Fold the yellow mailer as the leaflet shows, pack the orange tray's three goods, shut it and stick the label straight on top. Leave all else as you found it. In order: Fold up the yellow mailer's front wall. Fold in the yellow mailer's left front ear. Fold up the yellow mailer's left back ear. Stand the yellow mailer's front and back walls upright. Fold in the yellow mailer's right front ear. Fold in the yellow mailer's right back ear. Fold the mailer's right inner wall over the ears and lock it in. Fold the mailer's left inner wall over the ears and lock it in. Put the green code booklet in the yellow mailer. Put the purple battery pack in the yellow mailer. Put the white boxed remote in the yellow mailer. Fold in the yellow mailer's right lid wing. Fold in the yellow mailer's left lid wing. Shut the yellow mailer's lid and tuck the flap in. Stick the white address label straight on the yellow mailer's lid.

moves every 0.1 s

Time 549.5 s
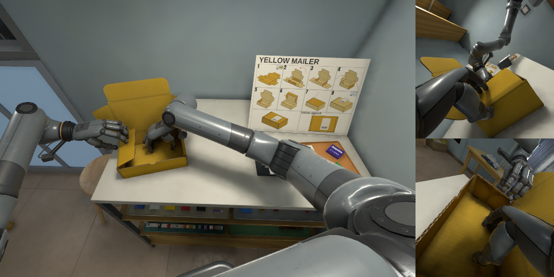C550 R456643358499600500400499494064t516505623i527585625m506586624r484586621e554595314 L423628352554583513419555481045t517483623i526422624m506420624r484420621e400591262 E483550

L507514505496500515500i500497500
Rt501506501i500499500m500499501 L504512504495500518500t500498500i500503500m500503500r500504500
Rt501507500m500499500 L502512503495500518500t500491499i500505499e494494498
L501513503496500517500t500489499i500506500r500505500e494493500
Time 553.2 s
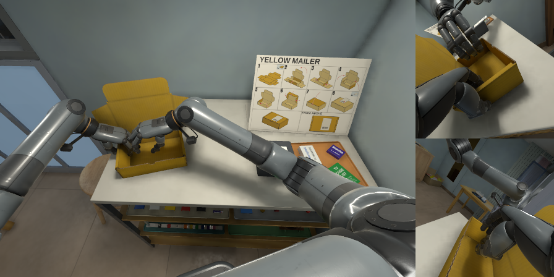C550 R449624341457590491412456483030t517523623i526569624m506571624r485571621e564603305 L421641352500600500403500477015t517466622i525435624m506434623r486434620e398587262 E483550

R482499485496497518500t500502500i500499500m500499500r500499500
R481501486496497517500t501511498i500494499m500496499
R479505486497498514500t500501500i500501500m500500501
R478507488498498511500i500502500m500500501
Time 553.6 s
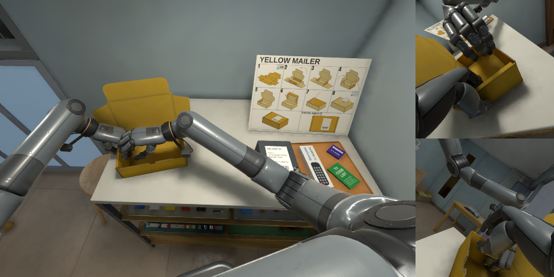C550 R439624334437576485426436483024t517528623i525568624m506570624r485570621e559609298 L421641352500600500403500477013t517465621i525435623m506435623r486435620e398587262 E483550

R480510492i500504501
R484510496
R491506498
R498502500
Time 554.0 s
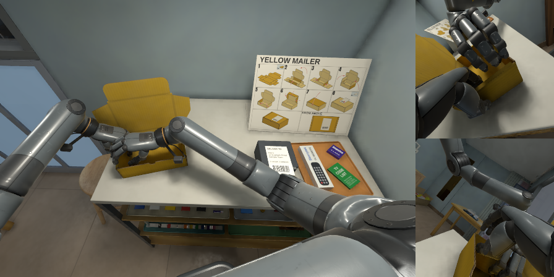C550 R434627332435575484427433483030t517524623i526570625m506570625r485570621e554611297 L421642352500600500403500477013t517464621i525436623m506435623r486435620e398587262 E483550

hold
hold
hold
L501503500t504477491i499514496m500506499r500502500
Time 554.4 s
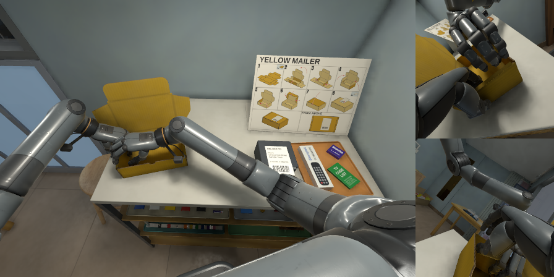C550 R434626332435575484427433482030t517524623i526570625m506570625r485570621e554611297 L421642352500600500403500477012t516464621i525436623m506435623r486435620e398587262 E483550

R500501501
hold
Lt504477490r500503499
Lt504477490i499513496m500506498
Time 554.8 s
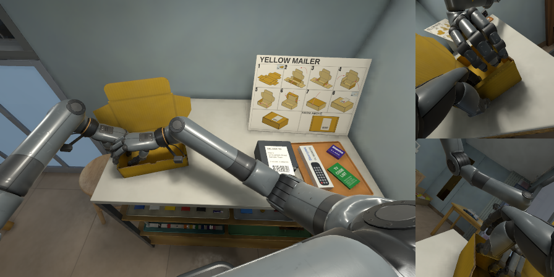C550 R434627332436575484427434483030t517524623i526570625m506570625r485570621e554611297 L421642351500600500403500476005t517460621i525439623m506438623r486437620e398587261 E483550

hold
Li499513496m500506499r500502500
hold
hold
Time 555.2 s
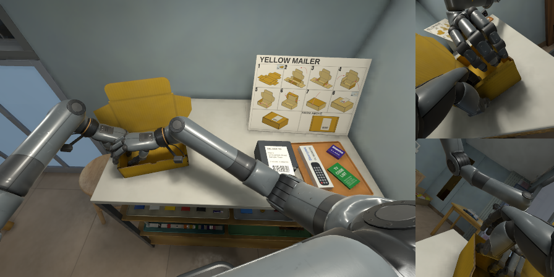C550 R434627332435575484427434483030t517524623i526570625m506570625r485570621e554611297 L421642351500600500403500477004t517459621i525439624m506439624r486438620e398587262 E483550

Lt504482493i499512496r500502499
Lt501492497i500505498m500502499r500501500
Lt500500499i500499500m500499500r500499500
Lt500501500m500498500r500498500
Lt500501500i500498500m500498500r500498500
Lt500501500m500498500r500498500
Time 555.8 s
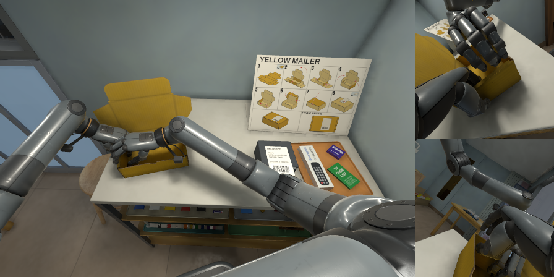C550 R434627332436575484427434483030t517524623i526570625m506570625r485570621e554611297 L421642351500600500403500477008t516462621i525437624m506437624r486436620e398587261 E483550

Lt500507503i500497501m500500501r500500501
Li500497501m500503501r500503501
Lt500506502
Lm500505500r500505500
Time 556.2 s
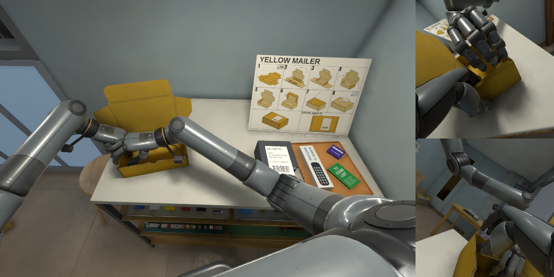C550 R434627332435575484427434483030t517524623i526570625m506570625r485570621e554611297 L422642351500600500403500477016t516468624i525434625m506438625r486438621e398588261 E483550

Lm500505500r500505500
Lm500506500r500505500
Lm500506500r500505500
Lm500506500r500505500
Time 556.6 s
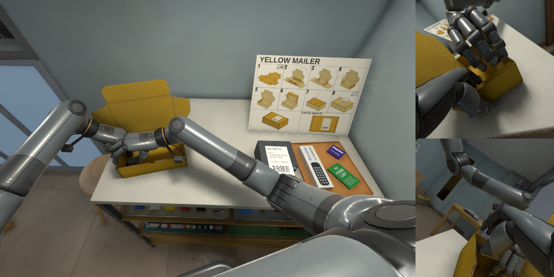C550 R434627332436575484427434483030t517524623i526570625m506570625r485570621e554611297 L422642351500600500403500477014t516469624i525434625m506444625r487444621e398588261 E483550

Lt501496499i500502500m500501499r500501500
Lt502483495i499508498m500503497
Lt503473490i499514496m500506496
Lt503471488i499515495m500509496r500503498
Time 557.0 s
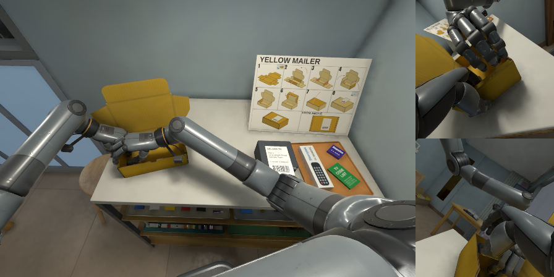C550 R434627332436575484427434483030t517524623i526570625m506570625r485570621e554611297 L422642351500600500403500477005t517463622i525441623m506443625r487444621e398588261 E483550

Lt503476490i499511496m500513494r501507497
hold
Lt503476489r500505498
Lt503475489
hold
Rt500499501
hold
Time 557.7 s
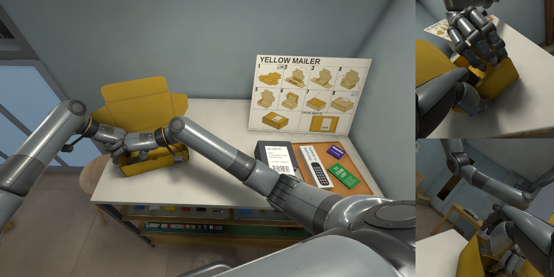C550 R434627332436575484427434483031t517523624i526570625m506570625r485570621e554611297 L422642351500600500403500477004t517463622i525442623m506444625r487446621e398588261 E483550

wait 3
Rt501501500
Rt501501499 L501499499
L501498497
Rt500501499 L501498497
hold
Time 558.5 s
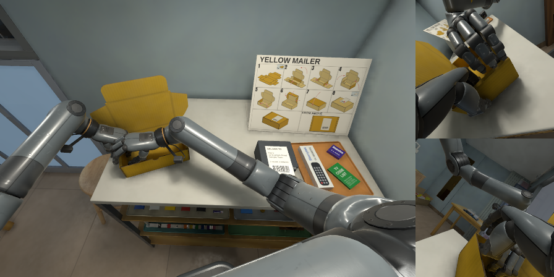C550 R434627332436575484427434483030t517524623i526570625m506570625r485570621e554611297 L422642351500600500403500477004t517463622i525442623m506444625r487446621e397588260 E483550

hold
hold
R500503503 Lt501481493i499507497m500509496
R500505504500501500500 Lt500486495i500505498m500508497r500503499
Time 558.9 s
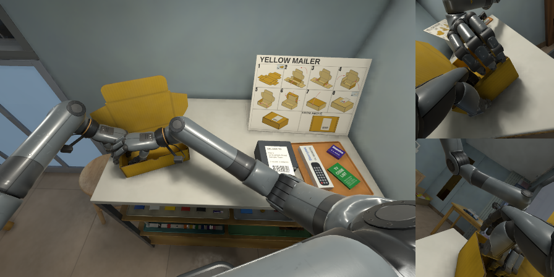C550 R434628333435575484427434483030t517524623i526570625m506570625r485570621e553610297 L422642350500600500403500477004t517463622i525442623m506444625r487446621e397588260 E483550

R500506503 Lt500489496i500503499m500507497
R500507501 L500500500t499491497i500502499
R500509500 L500501500t499492498
R501511500 L500502500t499493498i500501500
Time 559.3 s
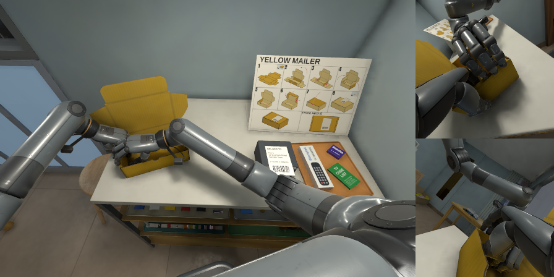C550 R433631333435574484427433483031t517524623i526571625m506572625r485570621e553611296 L422642351500600500403500477005t516464623i525441623m506444625r487446621e397588260 E483550

R501512500m500499499 L500503500t499493498r500502499
R502514500 L500503500t500493498
R503517500i500498500m500496499 L500504500t500494498m500506497
R503519501499500498500i500496499m500494499 Li501500500
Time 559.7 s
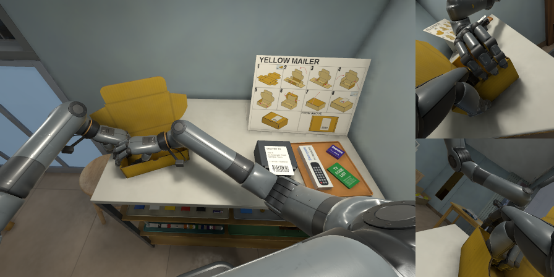C550 R434632334433573485429432483034t516524623i526575625m506576625r485574621e552612296 L422643351500600500403500477006t516465623i525441623m506445625r487446620e397588261 E483550

R504521501t500499501i499494499m500492499r500496499 L500505500r500501500
R505524501i499492499m500490499r501494499
R505526501i499490499m500488499 Lm500505498
R506528501i499488498m500486498r501491499 Lt500494499
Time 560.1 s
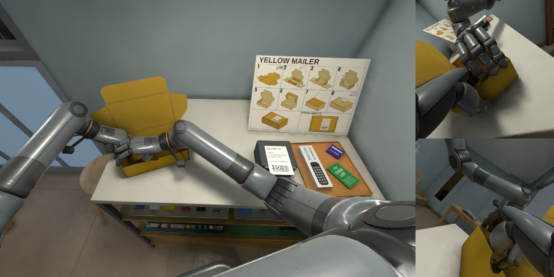C550 R434633335432572485430430482037t516524624i526577625m506578625r485576621e552612296 L422643351500600501403500477006t516465623i525441623m506445625r487446621e398588262 E483550

R506529501t501499500i499486498m500484498r501489499
R499502503499500499500t502498500i499485498m500482497r501488499 L499502503
Ri498483498m500481497r501487499
R499505502i499486497m500483496r501490498 L498502502500500500500
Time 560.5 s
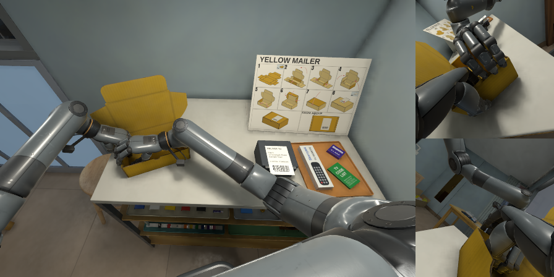C550 R434631334431571484432429482030t517522624i525569625m506570625r486568621e552612295 L422643351500600500403500477006t516464623i525440623m506444625r487446621e398588262 E483550

R502507502500501498500
hold
Rt501501499m500490496r500496499
R505507503i499494498r500497499 Lt500490496i500504498m500508496r500503499
R509503502t501501500m500491497r500498499 Lt502480492i499510496m500511495r500504498
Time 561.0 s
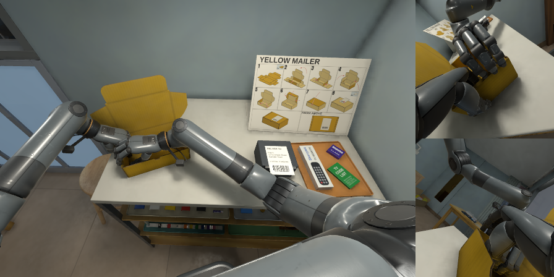C550 R433631334431571485432430481028t517523623i525566624m506567624r486566620e552612295 L422643351500600501403500477005t516464623i525440623m506444625r487446621e398588261 E483550

R512496502t501501500i500495499m500492497r500499500 Lt502475489i499513495m500513494r500505498
R511487503i500497499m500493497r500501500 Lt502477490
R508482502i500498500m500495497r500503501 L497501500t501485494i499508497m500508496r500503499
R504480502i500505501m500505501r500504501 L499498500t500497499i500501500m500501500r500499500
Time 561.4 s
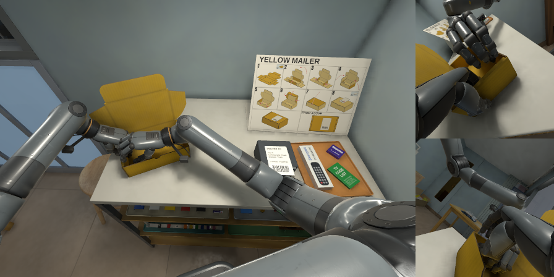C550 R437626335432572485430431482021t518524623i525563623m506561621r486567620e555612295 L422643351500600501403500477004t516463623i525441623m506445625r487447620e398588261 E483550

R502484501t499500501i501507502m500508503 L498496499t501500500i500498500m500498500r500498500
R501492500t499500500m500508503r500502500 L499494499t500501500i500497500m500498500r500498500
Rt499500500 L500493500t500501500i500497500m500497500r500497500
Ri500501500 L500493500t500502500i500497500m500497500r500497500
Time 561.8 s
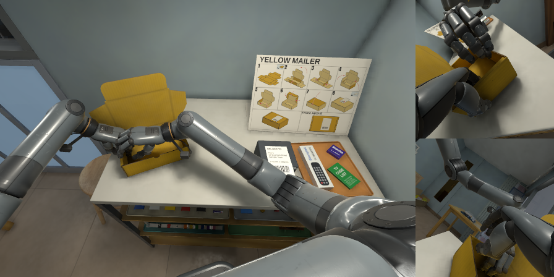C550 R438622335432572485430431482029t517524623i526570625m506569624r485570621e557611296 L422640351500600500403500477009t517465623i525438623m506442625r487445621e397587261 E483550

Rm500501500 L500495500t500508500i501492501m500489500r499489500
Lt500512500i501488501m500487499r499485500
L501500500i501491501
L501500500i500496501r499492500
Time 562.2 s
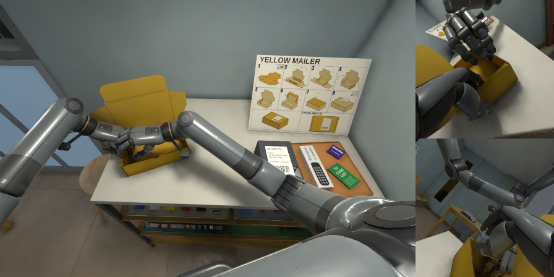C550 R438622335432572485430431482030t517524623i526570625m506570625r485570621e557611296 L422639351500600500403500477031t517476623i526427624m506429624r485431621e397587261 E483550

Li500501500
hold
Lt500501501i500501500
hold
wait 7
